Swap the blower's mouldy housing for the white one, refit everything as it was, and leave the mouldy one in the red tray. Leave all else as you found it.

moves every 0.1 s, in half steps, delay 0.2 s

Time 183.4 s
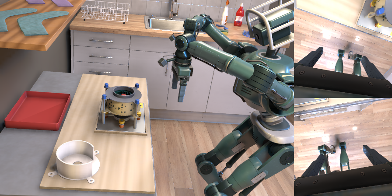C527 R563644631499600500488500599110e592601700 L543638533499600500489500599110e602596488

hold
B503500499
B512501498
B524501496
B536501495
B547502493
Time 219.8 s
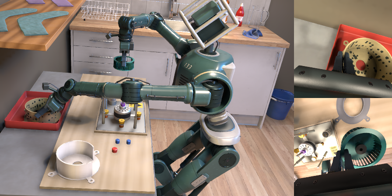C527 R484648626500600500497500600009e520603691 L393687552426567495493500600007e497633519

hold
hold
L500500500
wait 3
L500500500500500500515
hold
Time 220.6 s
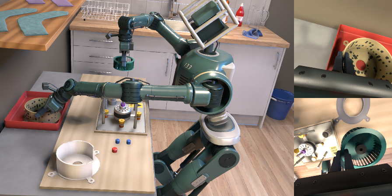C527 R484648626500600500497500600009e520603691 L393687552426567495493501600007e497633519

hold
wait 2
L500498500
L502494500
L502478500
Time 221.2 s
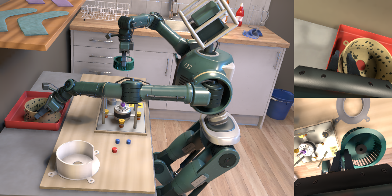C527 R484648626500600500497500600009e520603691 L393687552426567495493501600022e497633519

L502460498
L506442490502498498500
L517436476502498492500
L535452449500496486500
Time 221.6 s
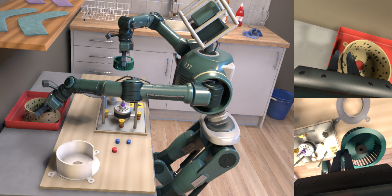C527 R484648626500600500497500600009e520603691 L393682552426567495493501600022e498630518

L554476425501494480500
L562494414503494476500
L564500412503494474500
L567506412503494474500
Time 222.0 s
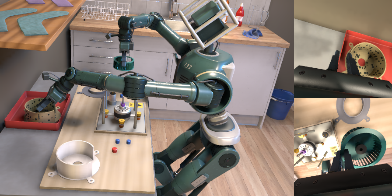C527 R484648626500600500497500600009e520603691 L400672542432573493490500600022e500622506

L567506410503492474500
L567506410505492474500
L566504412505494474500
L566504412505494474500
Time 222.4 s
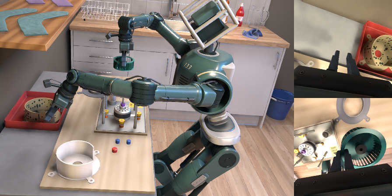C527 R484648626500600500497500600009e520603691 L416673521449586492485500599022e510618486

L566504412503492474500
L566504412505492474500
L564502412505494474500
L564502412505494474500
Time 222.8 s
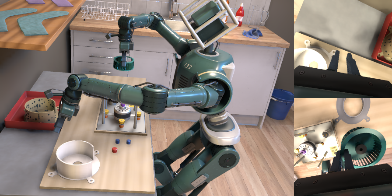C527 R484648626500600500497500600009e520603691 L428673504463593493481500598022e516618477

L566502412505492474500e537498467
L566502412507492476500e535498469
L564500414507494476500
L560502422505494478500
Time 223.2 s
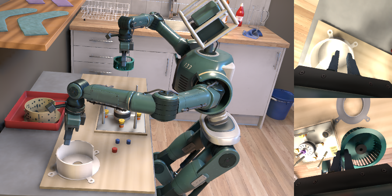C527 R484648626500600500497500600009e520603691 L444674483484599496475500597022e527619466

L552504433505494480500
L533512457502496486500
L515520480
L504516496
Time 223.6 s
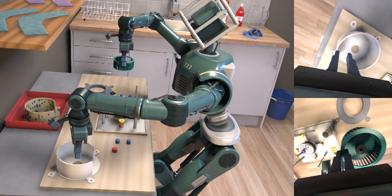C527 R484648626500600500497500600009e520603691 L455674469497600500472500596022e532620463

L500506500
hold
hold
L502508498
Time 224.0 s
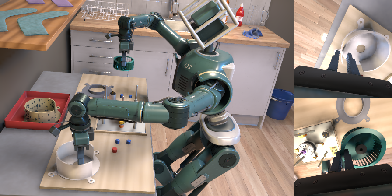C527 R484648626500600500497500600009e520603691 L457677466500600500471500596022e532621462

L504520498
L504536498
L502544498
L502538498
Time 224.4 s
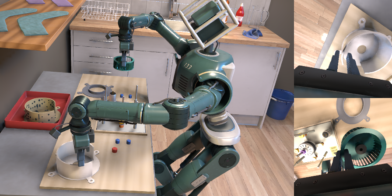C527 R484648626500600500497500600009e520603691 L458681466500600500471500596022e533622462

L500526500
hold
L500504500
hold
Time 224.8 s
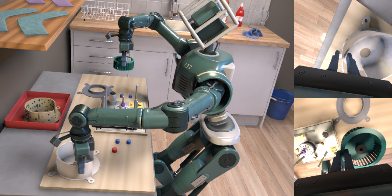C527 R484648626500600500497500600009e520603691 L458687466500600500471500596022e532625461

L500500500502500500478
hold
hold
hold
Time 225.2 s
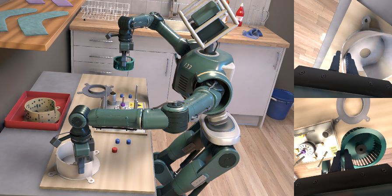C527 R484648626500600500497500600009e520603691 L458687466500600500471500596012e532625461

hold
hold
L500494500
L500482500
L502462510
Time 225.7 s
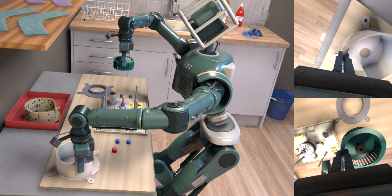C527 R484648626500600500497500600009e520603691 L458687466500600500471500596005e532625461

L509440524
L517424540e514468496
L521416553
L522414559
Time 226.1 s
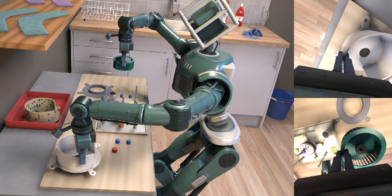C527 R484648626500600500497500600009e520603691 L460676470500600500471500596005e534620461

L524414563
L526416565
L526418565
L528428573
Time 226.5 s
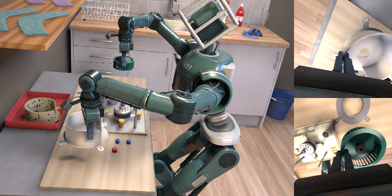C527 R484648626500600500497500600009e520603691 L465657484500600500471500596005e536614461

L534444583e494468514
L537464591e494470514
L539484597
L539496599
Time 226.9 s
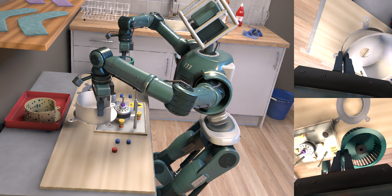C527 R484648626500600500497500600009e520603691 L472645501500600500471500596005e535607464

L539498599
L541498599
L541500601e475474533
L541500601500500500500e473468541
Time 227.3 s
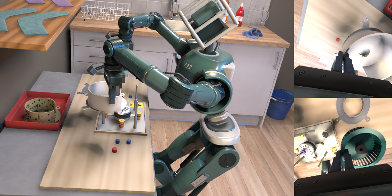C527 R484648626500600500497500600009e520603691 L481644522500600500471500596005e531604468

L541500599e469470545
L537498595e469474547
L536500587e471476547
L528500571e477482541
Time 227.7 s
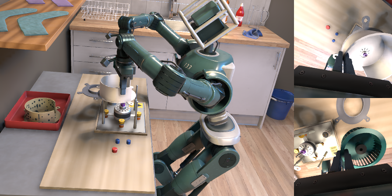C527 R484648626500600500497500600009e520603691 L489645544500600499471501596005e524598478

L519498547e485488530
L509498524e494494516
L504498510
L500500502502500500500
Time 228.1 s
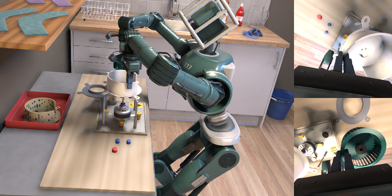C527 R484648626500600500497500600009e520603691 L494645555500600499471501596005e521595485

hold
hold
hold
L500512500
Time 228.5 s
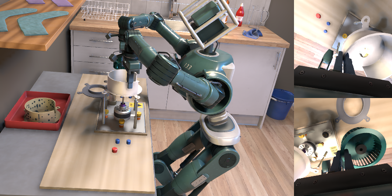C527 R484648626500600500497500600009e520603691 L494645555500600500471500596005e521595485

L502526500502502500500
L502530500
L500528500
L500538500
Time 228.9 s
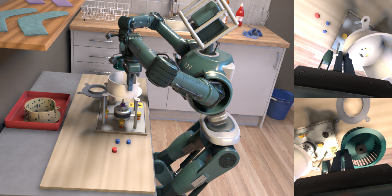C527 R484648626500600500497500600009e520603691 L494648555500600501472500596005e520596485

L500552500
L500564500e490520496
L500568500e490522496
L500556500502500502500e492520496
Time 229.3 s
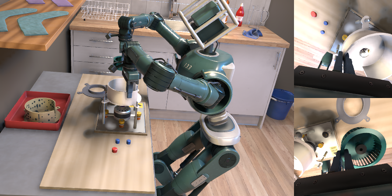C527 R484648626500600500497500600009e520603691 L494658555500600501472500596005e518600484

L500538500
L502518500
hold
hold
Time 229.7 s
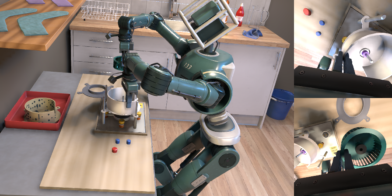C527 R484648626500600500497500600009e520603691 L494669555500600501472499596005e516604483

hold
L500500500
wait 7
L500500500500500500516
hold
hold
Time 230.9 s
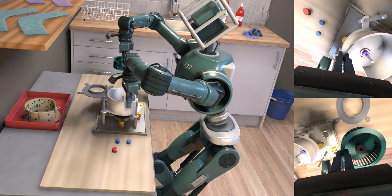C527 R484648626500600500497500600009e520603691 L494669555500600501472499596009e516604483

hold
R500496500 L500498500
R500486500 L500488500
R500478492 L500476500
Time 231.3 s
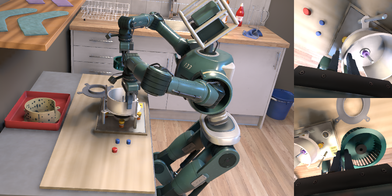C527 R484648626500600500497500600009e520603691 L494669555500600501472499596021e516604483

R503480462 L500460500
R504486432 L498452494500500500515
R505492406 L491454468500506498500
R507496394e460472419 L486462440500510500500
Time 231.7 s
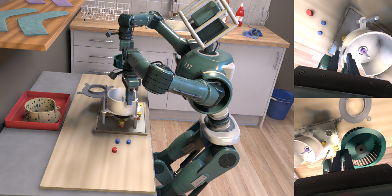C527 R484644618500600500497500600009e517600686 L494661555499600501472499596025e518601483

R507500388e464472413 L482474419500514500500
R507500390e469478409 L480490413500514500500
R507500390e471484405 L480524419500514500500
R507498390e477488403 L482558427498512500500
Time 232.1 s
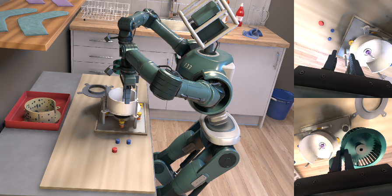C527 R486643595500600501497500600009e509595667 L490655539500600501481499598036e526604472

R509498390e483492401 L486576434498512500500
R509500394e489496402 L486580438498510500500
R507504402e495500408 L486580438500510500500
R504510418 L486580440500510500500
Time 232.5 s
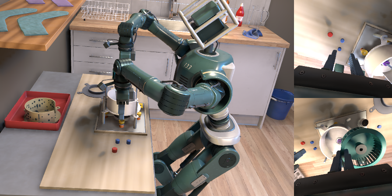C527 R488643574501600500497500600009e505593651 L487668526500600500489500599036e531611466

R501520452 L488572444500510500500
R501524482 L489560454500508502500e518524485
L495544472498504502500e510510492
R500504502 L498528488498502500500
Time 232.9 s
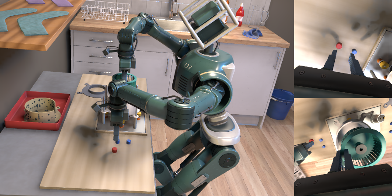C527 R489647560500600500497500600009e504594634 L484685512500600501496499600036e537621459

R500500502 L500514498
L500504500
hold
hold
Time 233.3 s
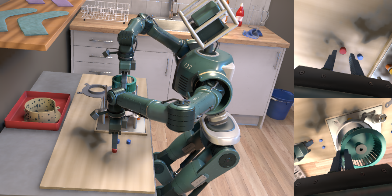C527 R489648560500600500497500600009e504595634 L484689511500600500497500600036e537622459

R500512500 L500514500
R500526502 L500528500
R500540502 L500536500
R502546500 L500532500
R502540500 L500520500
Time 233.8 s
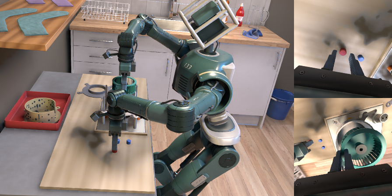C527 R489651560500600500497500600009e503597635 L484693510500600500497500600036e536623459

R500532500
R500532500
R500540500
R500540500 L500500500
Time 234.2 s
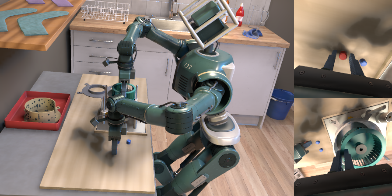C527 R489660560500600500497500600009e501600635 L484697510500600500497500600036e536624459

R502534500e496508498
R502520500
hold
R500502500
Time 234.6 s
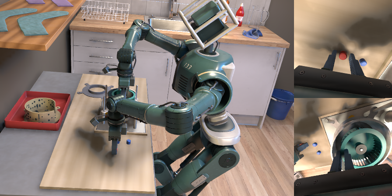C527 R489667560500600500497500600009e500603634 L484697510500600500497500600036e536624459

hold
R500502500500500500514 L500500500500500500464
hold
hold
hold
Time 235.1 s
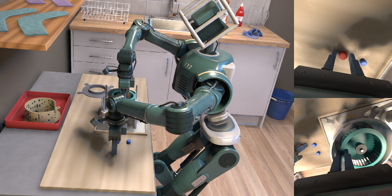C527 R489668560500600501497499600015e500603634 L484697510500600500497500600029e536624459

hold
hold
R500498500 L500498500
R500492500 L500488500
R500482500 L500472504
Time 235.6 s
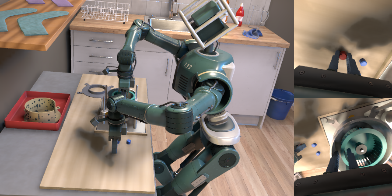C527 R489668560500600500497500600023e500603634 L484697510500600500497500600021e536624459

R500468500 L499450518
R496460506500500500540 L501432536
R485458528500502500540 L503420552
R474458553500504500540 L504416562500500500500e473456527
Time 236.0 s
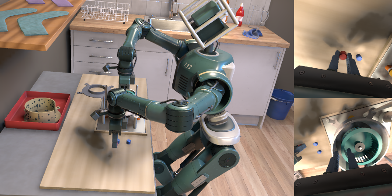C527 R489663560500600500497500600023e500601634 L484689513500600500497500600021e536622460

R466462575500504500540 L504414566
R460470587500506500540 L504414568
R455482593500506500540e510496576 L502418572
R455494595500506500540e512500574 L502426578
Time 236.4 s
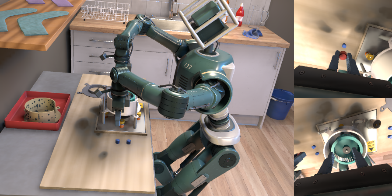C527 R483655573500600500500500600056e502598644 L485670526499600500497500600021e530614465

R455498597500508500540e512508570 L504442588
R455502595502508500500e514512566 L505462598
R455502595502506500500e516514560 L505482604
R455502595500506500500e516514556 L505494606
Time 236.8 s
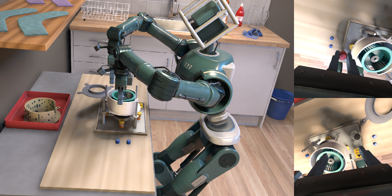C527 R473653593500600499505501600092e504599660 L486656544500600500497500600021e522604476

R455510595500506500500e517516552 L505498600
R457522593502506500500 L506500588
R460538587502506500500 L504502564
R462552581502506500500 L503500540
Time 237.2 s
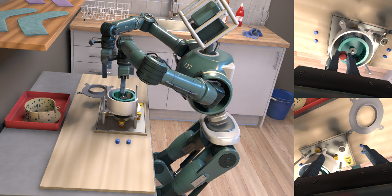C527 R462655616500600500510500600109e509603676 L487654568500600500497500600021e511599497

R466566571500506500500 L499500518
R470574565500506500500
R472580563
R472580561500504500500e503532518
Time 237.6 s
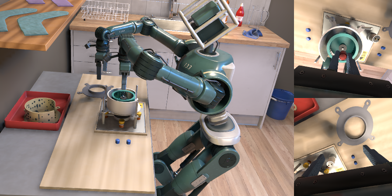C527 R455666630500600500514500599109e510609682 L487654574500600500497500600021e509598502

R474574555
R479562547502504502500
R487548532
R494532514
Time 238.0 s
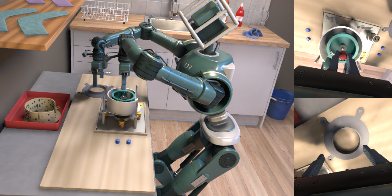C527 R449683642501600500516500599109e510617686 L487655574500600500497500600021e509599502

R498514502
R500504500
R500500500
hold
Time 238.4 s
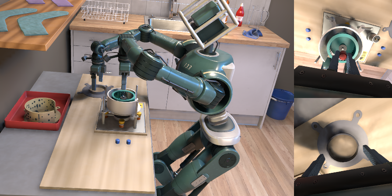C527 R448688646500600500517500598109e510620686 L487655574500600500497500600021e509599502

R500502500 L500502500
R500512500 L502510500
R500526500 L502522500e498502500
R500532500 L502536500
R500530500498500500500 L502546500
R500520500 L500542498
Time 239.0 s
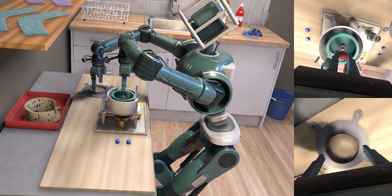C527 R448691646500600500517500598109e510622686 L487657574500600500497500600021e509599502

R500506500 L500532500
L500526500
L500522500
L500518500
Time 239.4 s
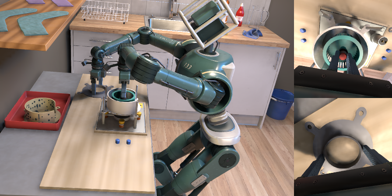C527 R448695645500600499517501598109e509624686 L487666574500600500497500600021e507603502

hold
L500512500
L500506500
L500502500
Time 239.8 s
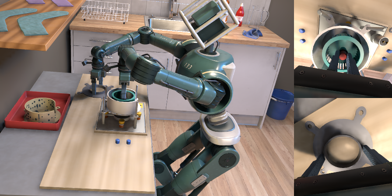C527 R448695645500600499517501598109e509623686 L487666574499600500497500600021e507603501

L500496500
hold
hold
L500500500
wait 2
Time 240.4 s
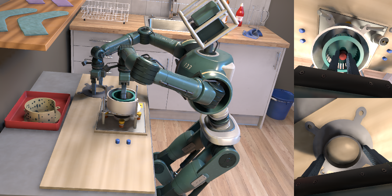C527 R448695646500600499518501598109e509624686 L487666574500600500497500600021e507603501

hold
R500500500500500500460 L500500500500500500515
R500500500500500500460
R500500500500500500460
R500500500500500500490
R500496500500500500490 L500494500
